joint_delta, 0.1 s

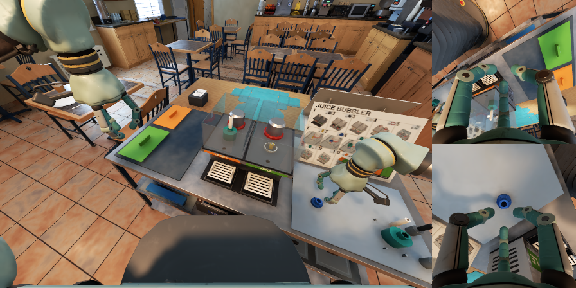R joints 77 82 -89 122 -128 98 104, 347 -421 104, 0 0 -100, 6 100 0, 39, tips 0 -27 146, 23 13 146, -24 14 146. L joints 114 51 -83 112 -117 136 83, 408 252 365, 1 0 -100, 37 93 0, 30, tips 0 23 147, 20 -11 147, -20 -12 147. Torso joints 360. Base. Camera 105 -1 616, 69 0 -72, 0 -100 0

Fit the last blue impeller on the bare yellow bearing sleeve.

R471494491492492459520499t500500500i500500500m500500500 L500500500500500500500499t500500500i500500500m500500500 B500500500
